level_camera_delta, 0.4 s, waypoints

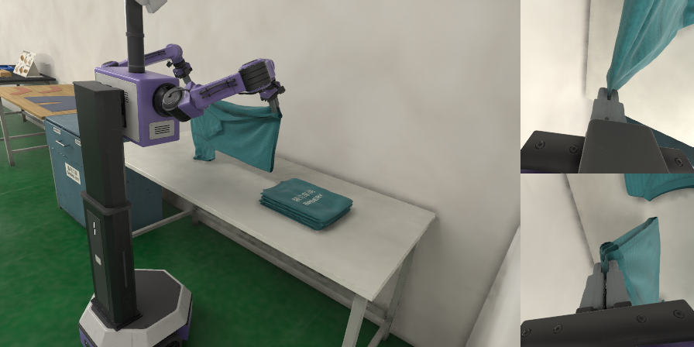R 99 309 1539, 34 87 37, -59 50 -63, 7. L -385 306 1991, 34 87 36, -59 50 -63, 3. Base. Camera 696, 3 38 92, 100 -9 0

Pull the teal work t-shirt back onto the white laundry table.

R591402595524497477499 L579403581524496478497 B500500500
